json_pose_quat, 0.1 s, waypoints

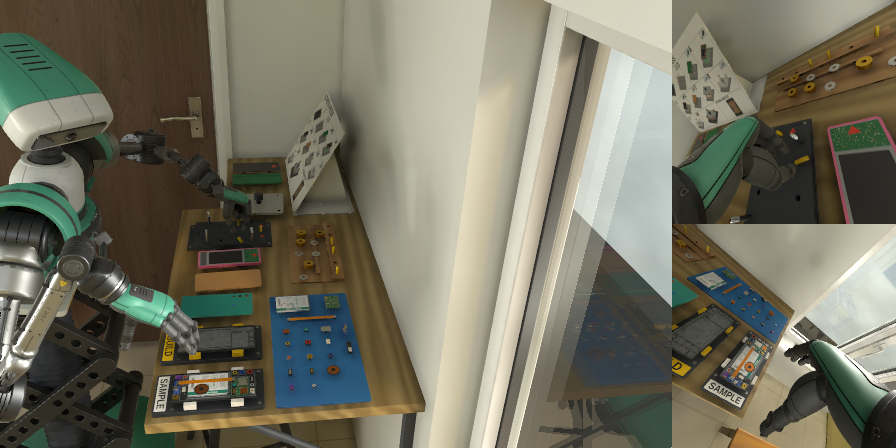R 322 -435 1029, 0 0 -100, 100 0 0, 96, tips 15 -12 123, 21 106 124, 4 106 125, -13 107 122, -28 104 102. L 458 202 902, 0 0 -100, -91 -42 0, 7, tips 15 -31 125, 16 -63 126, 7 -43 74, -10 -40 66, -21 -39 60. Base. Camera 495 -1339 1761, 13 87 -48, 99 -14 3
{"right": {"position": [0.322, -0.435, 1.029], "rotation": [0.001, 0.707, 0.707, 0.001], "gripper": 0.096, "thumb": [0.015, -0.012, 0.123], "index": [0.021, 0.106, 0.124], "middle": [0.004, 0.106, 0.125], "ring": [-0.013, 0.107, 0.122], "little": [-0.028, 0.104, 0.102]}, "left": {"position": [0.458, 0.202, 0.902], "rotation": [0.001, 0.844, -0.536, 0.002], "gripper": 0.007, "thumb": [0.015, -0.031, 0.125], "index": [0.016, -0.063, 0.126], "middle": [0.007, -0.043, 0.074], "ring": [-0.010, -0.040, 0.066], "little": [-0.021, -0.039, 0.060]}, "base": [0.000, 0.000, 0.000]}

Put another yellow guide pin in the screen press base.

{"right": {"position": [0.322, -0.435, 1.028], "rotation": [0.000, 0.707, 0.707, 0.000]}, "left": {"position": [0.458, 0.202, 0.917], "rotation": [0.002, 0.844, -0.537, 0.000], "little": [-0.021, -0.039, 0.059]}}
